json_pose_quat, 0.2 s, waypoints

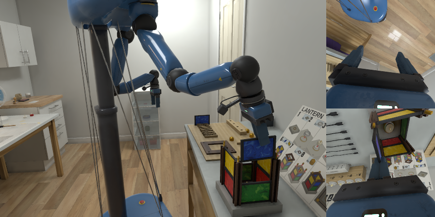R 243 -814 249, 30 -7 -95, 28 96 2, 5. L 271 244 148, 0 0 -100, 0 100 0, 94. Base. Camera -248 -1283 512, 34 91 -24, 93 -36 -5
{"right": {"position": [0.243, -0.814, 0.249], "rotation": [0.154, 0.142, 0.978, -0.013], "gripper": 0.005}, "left": {"position": [0.271, 0.244, 0.148], "rotation": [0.001, 0.002, 1.000, 0.000], "gripper": 0.094}, "base": [0.000, 0.000, 0.000]}

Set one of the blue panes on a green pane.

{"right": {"position": [0.242, -0.813, 0.247], "gripper": 0.000}}
